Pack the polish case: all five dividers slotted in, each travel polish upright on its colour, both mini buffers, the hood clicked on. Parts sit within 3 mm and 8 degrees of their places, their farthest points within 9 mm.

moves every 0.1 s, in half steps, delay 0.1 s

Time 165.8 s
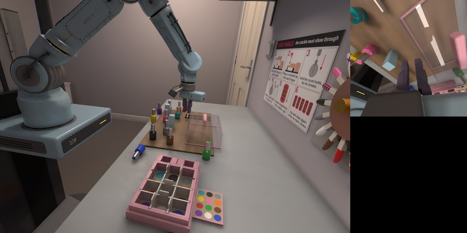C521 R517561431500600500588500453012e463454405

R513502592500468500500
R514500596500472500500
R514502596500474500500
R512516588500478500500
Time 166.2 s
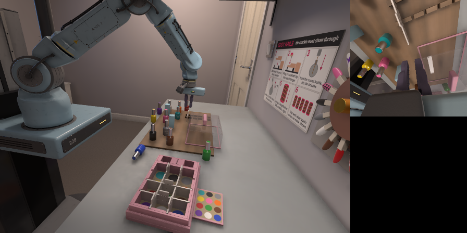C521 R520561452500600500597500474012e466460415

R510530572502486499500
R506534546502492499500
R503530520
R501518504
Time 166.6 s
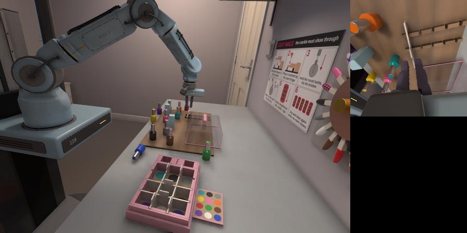C521 R521567465500600500599500484012e469468424

hold
hold
hold
R501510502
R501520502498500501500
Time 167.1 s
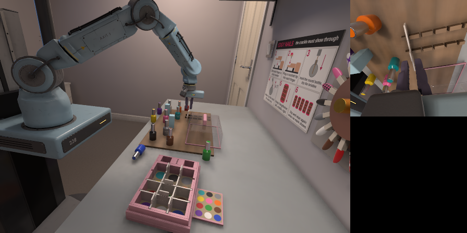C521 R521569465500600500599500484012e470470425

R502530501
R504530501
R506528500
R504522499
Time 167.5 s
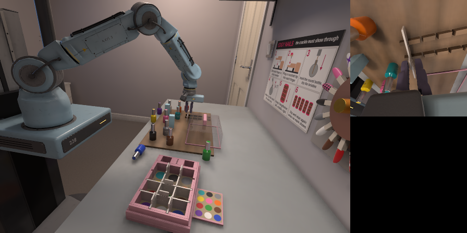C521 R522575466500600499599500484012e472473426

R502512499
hold
hold
R500500500500500500488
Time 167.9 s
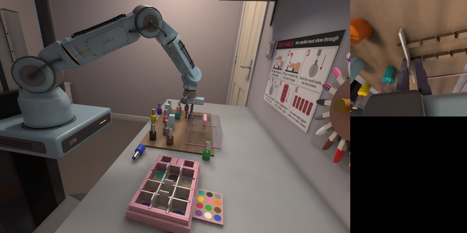C521 R523577466500600499599500484012e473475426

hold
hold
hold
hold
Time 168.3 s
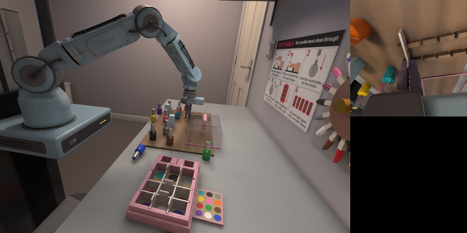C521 R523577466500600499599500484002e473476426

hold
R500488500
R499472498
R499450488500502500500
R496434472500506500500
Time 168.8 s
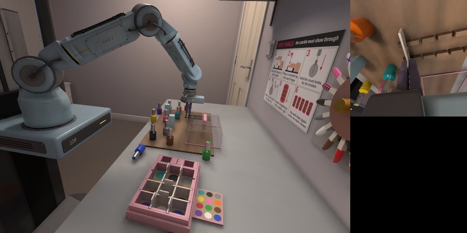C521 R523574465500600499599500484002e472474426

R492430448500512500500
R488440427500516500500
R489456414500522500500
R488470410501528502500
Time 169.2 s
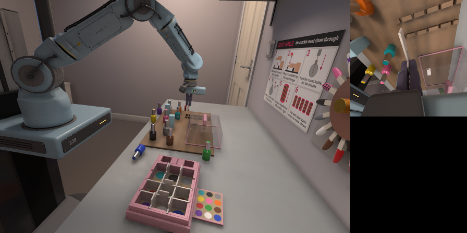C521 R521561455501600499597499476002e467462418

R488482412501530502500
R489492414500532500500
R488498418500532500500
R487500423500532500500
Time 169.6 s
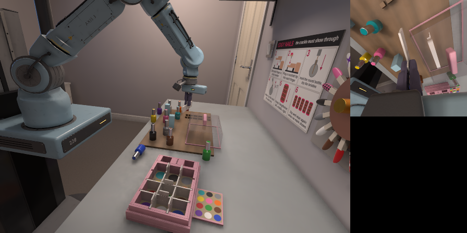C521 R518556435500600500589500455002e462454407

R489498424500534500500
R490500426500534500500
R490500426500534500500
R490500428500534500500
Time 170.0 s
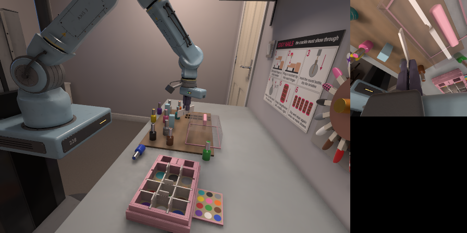C521 R516556419500600500575500434002e459450400

R489500430498534501500
R489500430498534501500
R490500428500534500500
R490500428500534500500
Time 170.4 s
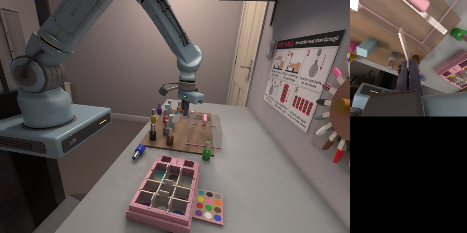C521 R513556403500600500555500417002e457447394

R490500428500534500500
R490498428500534500500
R488498427500534500500
R488500427500534500500
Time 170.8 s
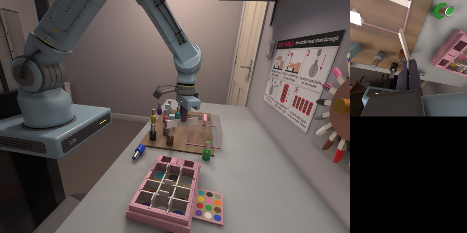C521 R511556387500600500531500405002e455446388

R489500424500534500500
R490500418500534500500
R487500416500532500500
R486502413500530500500
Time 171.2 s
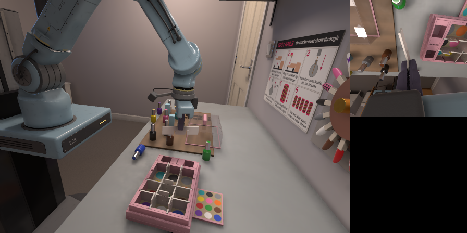C521 R509556370500600501506501400002e454446381

R488504410500528500500
R487510408500526500500
R490530418498522501500
R490546434498514501500
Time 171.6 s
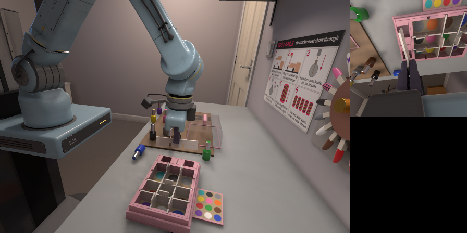C521 R506557350501600501484501401002e453448372

R495546460499508498500
R497532482
R499516498
R500506500
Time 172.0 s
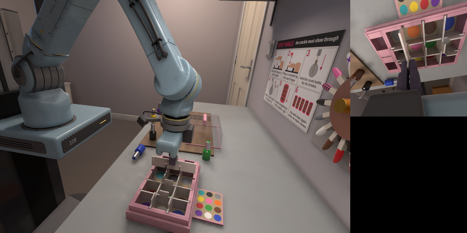C521 R504566340501600500477501403002e457453365

hold
hold
R500502500501500504500
R498504501500500508500
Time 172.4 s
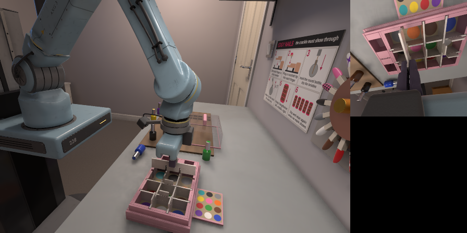C521 R504567340501600500477501403002e457454365

R499504502501500510500
R499504502502500508500
R502508499501500504500
R504512499
